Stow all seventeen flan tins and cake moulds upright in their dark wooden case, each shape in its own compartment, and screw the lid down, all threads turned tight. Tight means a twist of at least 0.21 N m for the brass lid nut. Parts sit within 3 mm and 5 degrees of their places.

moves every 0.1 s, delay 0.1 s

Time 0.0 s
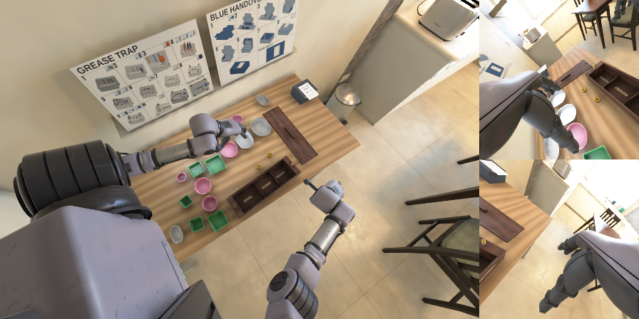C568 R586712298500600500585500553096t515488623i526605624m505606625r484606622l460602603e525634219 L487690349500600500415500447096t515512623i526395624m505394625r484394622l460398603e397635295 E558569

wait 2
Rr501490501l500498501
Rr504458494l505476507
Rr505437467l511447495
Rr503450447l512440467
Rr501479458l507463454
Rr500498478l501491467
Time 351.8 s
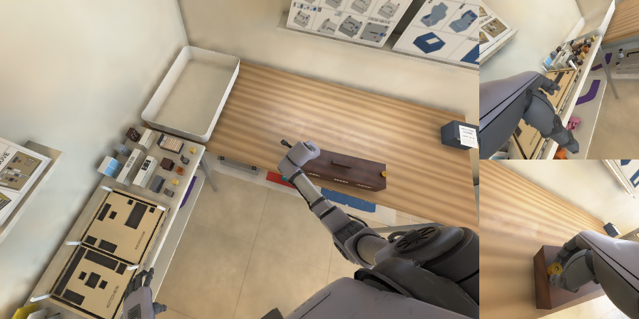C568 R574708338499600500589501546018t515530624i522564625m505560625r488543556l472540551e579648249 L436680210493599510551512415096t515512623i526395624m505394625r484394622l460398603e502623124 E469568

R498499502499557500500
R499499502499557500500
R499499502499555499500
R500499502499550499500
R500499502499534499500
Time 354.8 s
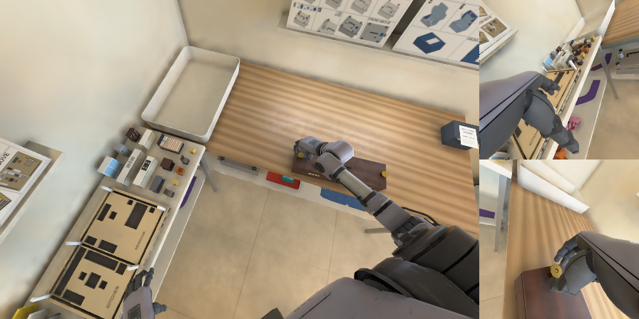C568 R574706338500600500445500584034t515522624i523571625m505571625r489540565l473538559e617633247 L436680210494599511551512415096t515512623i526395624m505394625r484394622l460398603e502623124 E469568

R501503501t500504500i500496500m500497500
R500505500t500507500i499493500m500493500
R500503499499501500500t500510500m500491500
R500501500499503500500t500504500i499494500m500495500
R501500501500506500500t501500500i500498500m500499500
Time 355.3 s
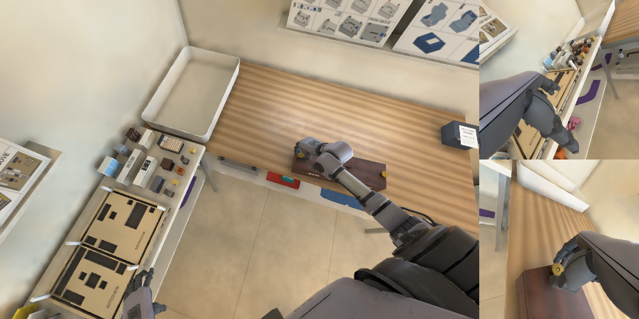C568 R574708338500600499447500585022t515528625i522566626m505565626r489540565l473538559e616633247 L436680211493599511551512415096t515512623i526395624m505394625r484394622l460398603e502623124 E469568

R500500500500509500500t501508497i500495498m500497498l500500499
R500500499500516500500t502516495i499492497m500494497r500500497l500500497
R500500500500520500500t501517495i499491497m500493497
R500500500500515500500t502517495i499490497r500500497l500500498
Rt503518494i499489497m500493497r500500497l500500498
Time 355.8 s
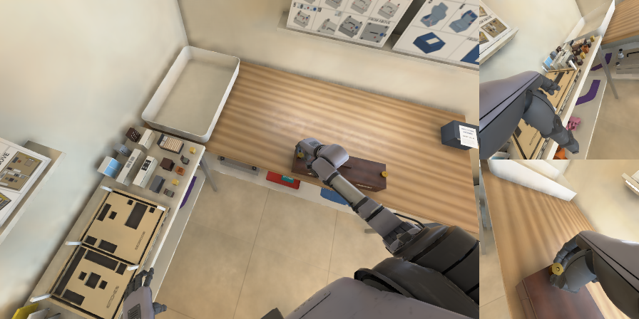C568 R574708338499600499470501595019t513530624i522565625m505563624r489540563l473538557e612637243 L436680210493599511551512415096t515512623i526395624m505394625r484394622l460398603e502623124 E469568

Rl500500498
Rr500500497l500500498
Rr500501497l500501498
R500500500500501499500t505529488i499484494m500488495l500501498
R500500500500503499500t506537483i498479492m500484493r500501498l500501498
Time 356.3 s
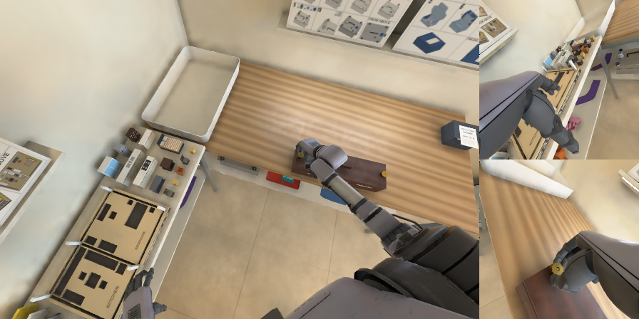C568 R574708338499600499471500596019t514530624i522565625m505563624r488541558l473538554e611637243 L436680211493599511551512415096t515512623i526395624m505394625r484394622l460398603e502623124 E469568

R500500500500508500500t507537482m500483492r500501498l500501498
R500500501500514500500t507538482i498478492m500482492
R500500501500518500500r500501499l500501499
R499500500500519500500t507538481m500483492
R500501500500519500500
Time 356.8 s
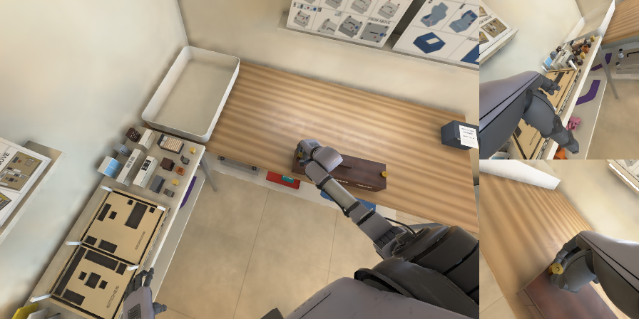C568 R574708338499600500496500600018t513530624i522564625m505562624r488543556l472540551e606640240 L436680211493599511551512415096t515512623i526395624m505394625r484394622l460398603e502623124 E469568

R500501500500519499500
R500500500500519499500
R500500500500519500500
R500501500500519500500
R500501500499519500500t509538481i498478491
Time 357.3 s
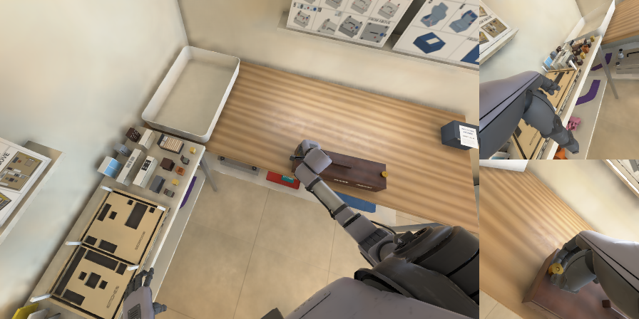C568 R574708338500600500527500596017t513531624i522564625m505562624r488543556l472540551e599644240 L436680211493599511551512415096t515512623i526395624m505394625r484394622l460398603e502623124 E469568

R500500500499519500500
R500500500500519500500
R500501500500519499500
R500500500499519500500
R500500500499519500500
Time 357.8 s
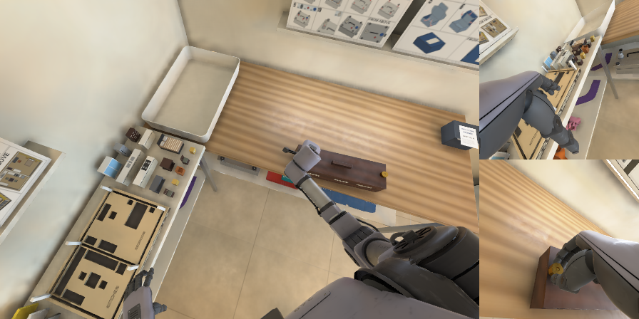C568 R574708338500600500558500581017t512531624i522564625m505562624r488543556l472540551e589647242 L436680211493599511551512415096t515512623i526395624m505394625r484394622l460398603e502623124 E469568

R500500500500520500500
R500500500500516499500t511539481
R501500500500511500500
R501500500499508500500
R501500500499507500500
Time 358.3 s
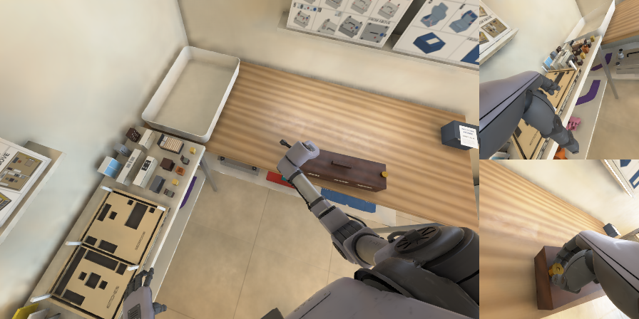C568 R574708338500600500578500562017t511531623i522563625m505562624r488543556l472540551e582648246 L436680210493599511551512415096t515512623i526395624m505394625r484394622l460398603e502623124 E469568

R500500500500507500500t513539481
R500500500500507500500
R500500500500507500500
R500500500500507500500
R500500500500507500500t515539480
